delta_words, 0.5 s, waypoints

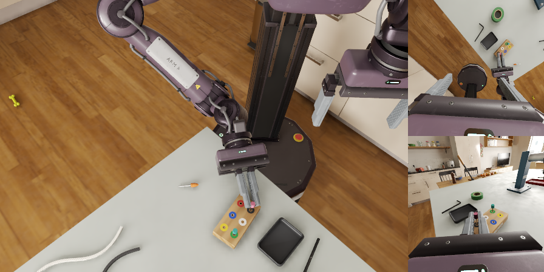R 112 664 291, 19 23 -95, -98 0 -19, 9. L 246 409 321, 0 100 0, -100 0 3, 110. Camera 717, 1 82 57, 100 -1 0

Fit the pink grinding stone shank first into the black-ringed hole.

R down 10 close 8 L right 0 tipaway 0
